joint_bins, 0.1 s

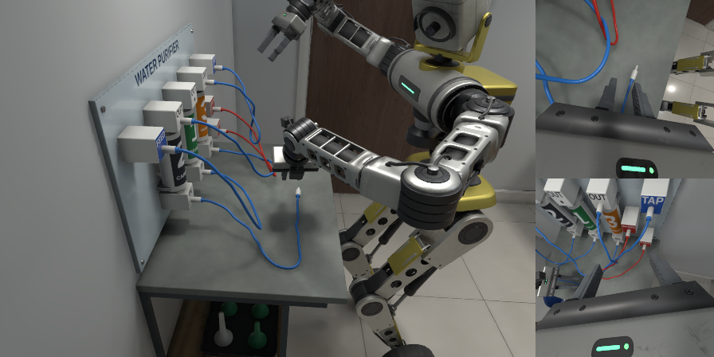R joints 115 60 -77 119 -93 85 47, 454 -203 346, 65 16 -74, 24 -97 0, 82. L joints 86 48 -91 109 -75 59 -37, 412 69 100, -3 -55 -83, -100 5 0, 28. Torso joints 351. Base. Camera 556 849 616, -9 -83 -55, -100 10 1

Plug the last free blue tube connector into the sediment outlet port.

128 128 128 128 128 128 128 191 124 127 127 127 129 128 118 65 128 128 128 128
